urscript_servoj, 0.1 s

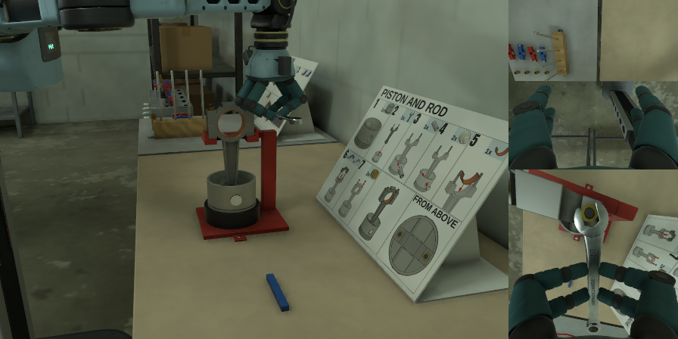R joints 95 52 -93 85 92 -91 14, 536 -296 227, 0 0 -100, 95 32 0, 7, tips 19 -11 108, 19 12 108, -19 11 107, -19 -11 107. L joints 147 73 -115 108 -65 113 -53, 378 345 422, 0 0 -100, 0 -100 0, 112, tips 19 66 131, 19 -66 131, -19 -66 131, -19 66 131. Torso joints 741. Base. Camera 328 -1081 416, 21 92 -33, 98 -22 0
servoj([1.6527, 0.9071, -1.6234, 1.4777, 1.6139, -1.5865, 0.2467]) # right
rq_move(238) # right
set_thumb([0.019, -0.011, 0.108]) # right
set_index([0.019, 0.012, 0.108]) # right
set_middle([-0.019, 0.011, 0.107]) # right
set_ring([-0.019, -0.011, 0.107]) # right
servoj([2.5597, 1.2654, -1.9989, 1.8817, -1.1314, 1.9776, -0.9245]) # left
rq_move(0) # left
set_thumb([0.019, 0.066, 0.131]) # left
set_index([0.019, -0.066, 0.131]) # left
set_middle([-0.019, -0.066, 0.131]) # left
set_ring([-0.019, 0.066, 0.131]) # left
set_torso([0.741])
set_base([0.000, 0.000, 0.0000])

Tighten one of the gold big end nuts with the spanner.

servoj([1.6529, 0.9514, -1.6195, 1.5413, 1.6130, -1.5913, 0.4361]) # right
rq_move(255) # right
set_thumb([0.019, -0.001, 0.100]) # right
set_index([0.019, -0.005, 0.093]) # right
set_middle([-0.019, -0.004, 0.095]) # right
set_ring([-0.019, 0.005, 0.094]) # right
servoj([2.5603, 1.2675, -1.9988, 1.8827, -1.1320, 1.9784, -0.9249]) # left
